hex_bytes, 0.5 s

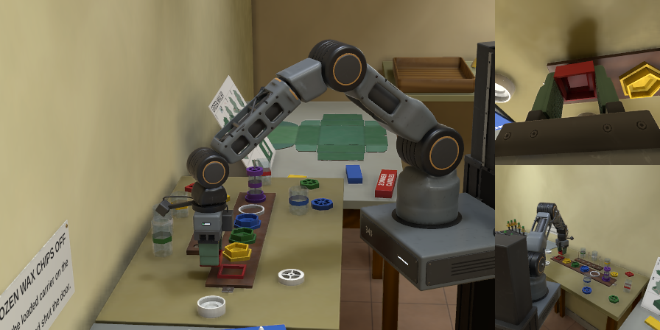R -95 704 1562, -1 100 0, 9 0 100, 42. Base. Camera 758, -1 31 95, 100 3 0

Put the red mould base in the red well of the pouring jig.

62585084F80E80684EA82800800800
